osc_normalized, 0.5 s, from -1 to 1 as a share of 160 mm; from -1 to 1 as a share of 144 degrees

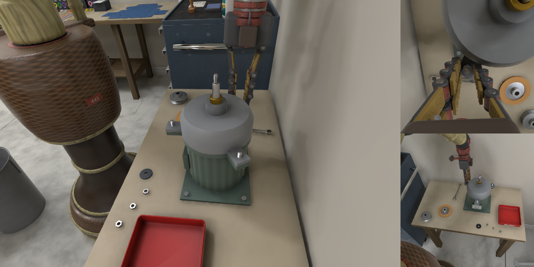R 695 112 906, 0 -9 -100, -90 -43 4, 20. Camera 881 -316 1191, -45 60 -66, 83 55 -6

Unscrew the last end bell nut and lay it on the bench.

[0.000, 0.004, -0.019, 0.001, -0.003, -0.065, 0.85]
